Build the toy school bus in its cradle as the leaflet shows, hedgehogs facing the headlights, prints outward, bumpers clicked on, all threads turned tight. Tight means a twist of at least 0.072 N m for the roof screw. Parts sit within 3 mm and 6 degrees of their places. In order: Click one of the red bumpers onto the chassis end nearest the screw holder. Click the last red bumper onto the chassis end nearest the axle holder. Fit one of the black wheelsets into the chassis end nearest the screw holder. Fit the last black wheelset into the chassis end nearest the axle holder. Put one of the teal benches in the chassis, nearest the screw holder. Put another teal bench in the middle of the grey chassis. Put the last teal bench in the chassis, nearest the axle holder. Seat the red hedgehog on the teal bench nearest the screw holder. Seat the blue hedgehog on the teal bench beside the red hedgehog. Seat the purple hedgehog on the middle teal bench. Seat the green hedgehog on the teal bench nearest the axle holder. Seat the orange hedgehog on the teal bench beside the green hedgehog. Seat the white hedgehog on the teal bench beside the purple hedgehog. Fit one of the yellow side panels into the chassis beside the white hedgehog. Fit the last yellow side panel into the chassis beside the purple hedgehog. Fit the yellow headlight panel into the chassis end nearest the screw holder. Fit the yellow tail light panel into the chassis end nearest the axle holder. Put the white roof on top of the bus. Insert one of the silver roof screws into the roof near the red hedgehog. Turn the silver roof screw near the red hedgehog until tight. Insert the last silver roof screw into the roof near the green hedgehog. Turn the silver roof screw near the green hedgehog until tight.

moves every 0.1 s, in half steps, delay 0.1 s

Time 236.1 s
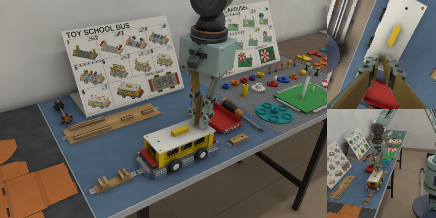C532 R528616424500600500425500566013e600443390

hold
hold
hold
R500502500
hold
hold
R500502500500500500487
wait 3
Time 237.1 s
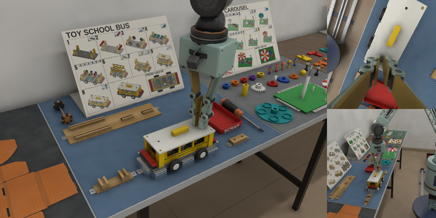C532 R528616424500600500425500566008e600443390

hold
hold
R500500500500518500500
R500500500500550500500
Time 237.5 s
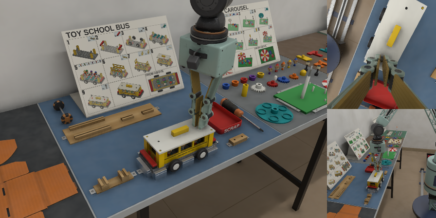C532 R528616424500600500426500567007e600443390

R500500500500574500500
R500500500500582500500
R500500500500584500500
R500500500500584500500
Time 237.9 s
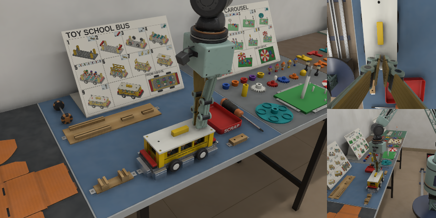C532 R528616424500600500470500595007e600443390

R500500500500582500500
R500500500500582500500
R500500500500582500500
R500500500500582500500
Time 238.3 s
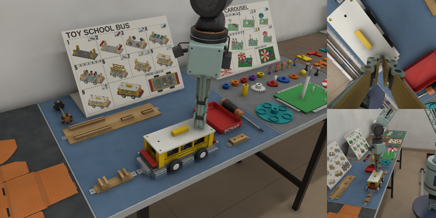C532 R528616424500600500531500595007e600443390

R501500498500582500500
R501500498500584500500
R500500500500584500500
R500500500499582502500
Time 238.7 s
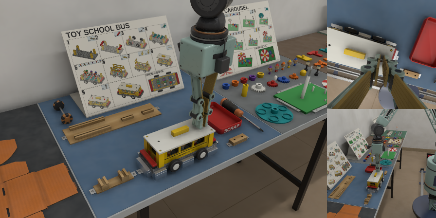C532 R528616424500600501580500560007e600443390

R500500500499582502500
R500500500500584500500
R500500500498584499500
R500500500500584500500
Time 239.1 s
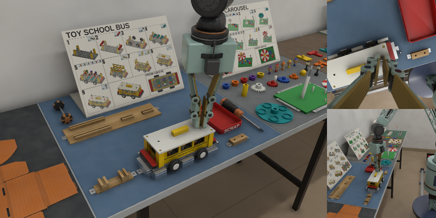C532 R528616424500600500600500503007e600443390

R500500500500584500500
R500500500500582500500
R500500500500582500500
R500500500499584502500
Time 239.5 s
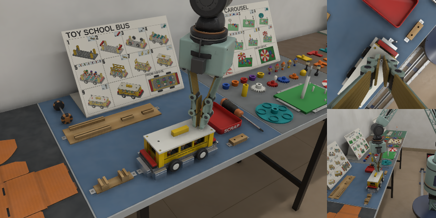C532 R528616424500600500584500445007e600443390

R500500500499584502500
R500500500500584500500
R500500500500582500500
R500500500500582500500
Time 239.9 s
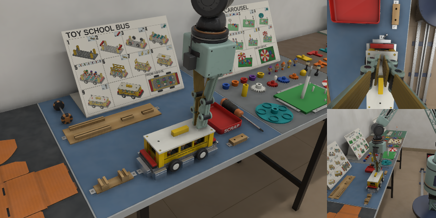C532 R528616424500600500536500407007e600443390

R500500500500582500500
R500500500498578499500
R500500500500550500500
R500500500500520500500
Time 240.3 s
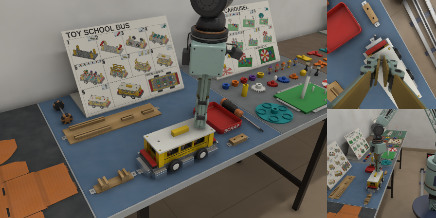C532 R528616424500600500480500402007e600443390

hold
hold
R500500500500498500510
hold
hold
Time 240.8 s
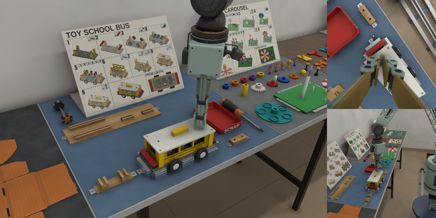C532 R528616424500600500477500403007e600443390

R500500500500500500500
R500500500
R500488500
R500476500500494500500
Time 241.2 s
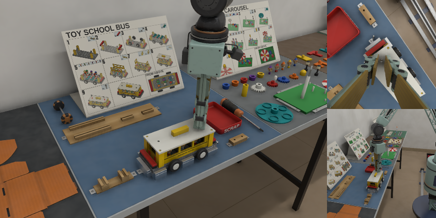C532 R528615424500600500477500403018e600443390

R506470501500468500500
R514478503500440500503
R519488503500426500500
R516498504500422500500
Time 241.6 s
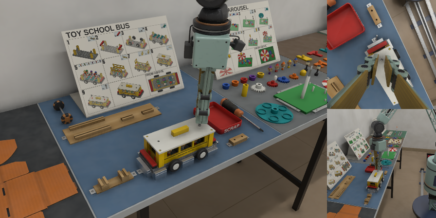C532 R530610424500600500499500400018e604441389

R516500504500420500500
R518500505501420498500
R519498503501420498500
R516500504501422498500
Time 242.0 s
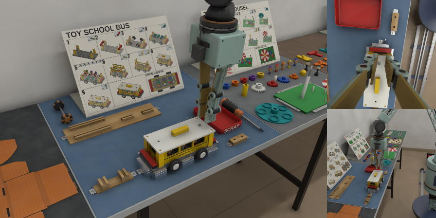C532 R533610425499600500555501416021e606439389

R518500505500422500500
R518502505500420500500
R518500505500420500500
R516500504501422498500
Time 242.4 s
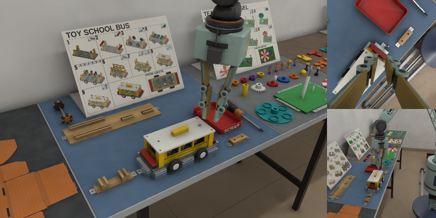C532 R537610426499600500592501461021e609438389

R518500505501420498500
R516502504501420498500
R518504505500422500500
R518504505500422500500
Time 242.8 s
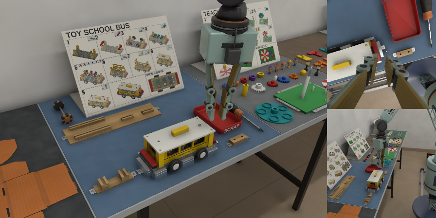C532 R541610427499600500598501519021e610438390

R518506505501422498500
R516508504501420498500
R516514504501420498500
R518518505500422500500
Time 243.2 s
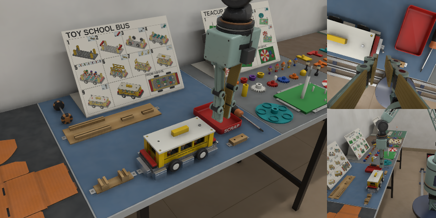C532 R544612428500600500571500570021e612437390

R516526504500424500500
R514540503500440500500
R508556502500458500500
R505554503501480498500
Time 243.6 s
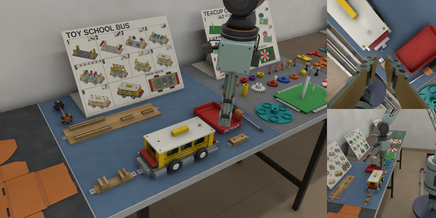C532 R548617428499600500525501597021e610439393

R502540501502494501500
R501520498502500501500
hold
hold
